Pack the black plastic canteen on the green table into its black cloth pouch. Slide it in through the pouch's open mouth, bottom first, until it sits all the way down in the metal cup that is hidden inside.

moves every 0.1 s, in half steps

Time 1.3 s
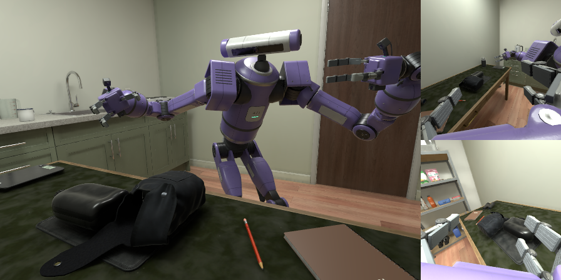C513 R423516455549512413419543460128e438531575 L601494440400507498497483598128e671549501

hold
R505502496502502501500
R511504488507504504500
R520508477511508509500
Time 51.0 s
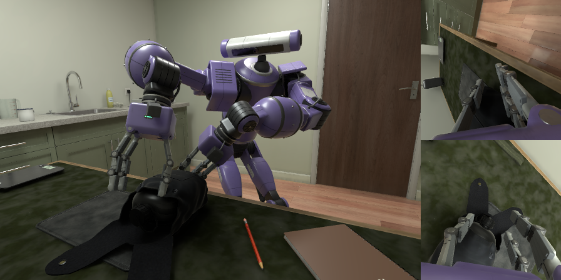C513 R463546364483590459401483503086e445474466 L482564421433571521574565515035e590527457

R506410517501500498540 L542448519500500500540
R507416516501500498533 L549432514501502498540
R506436513502500501500 L552428509503502499540
R504456509 L546432508502500501540
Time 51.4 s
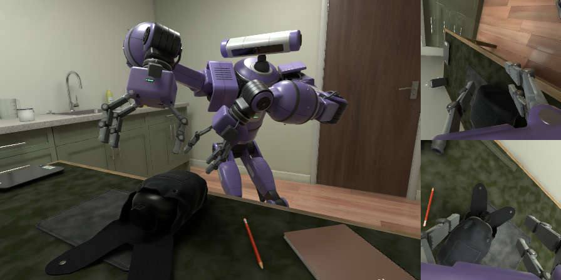C513 R465530367484590459401484503128e442474470 L493550424433572521574565516075e603522454

R502478504 L535448506500500500540
L523464504500502500540
R498500499 L511484501502502501534
hold
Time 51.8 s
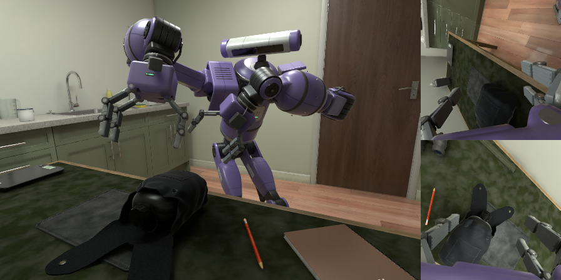C513 R465528368484590460401483503128e442473470 L497544425433571521574565515128e609519454

L500500500
hold
hold
L500500500
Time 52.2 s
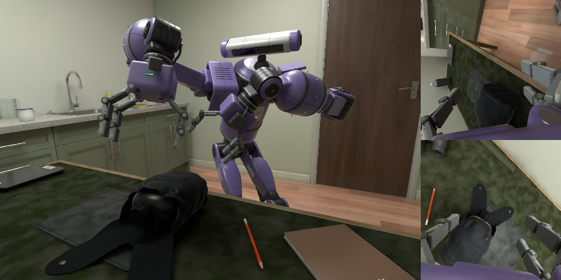C513 R465528368484590460401483503128e442473470 L497544425433571521574565515127e609519454

hold
hold
hold
hold
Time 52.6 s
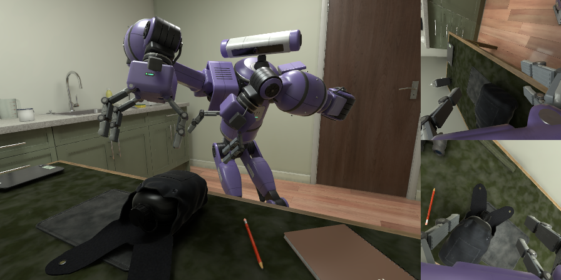C513 R465528368484590460401483503128e442473470 L497544425433571521574565515127e609519454

done
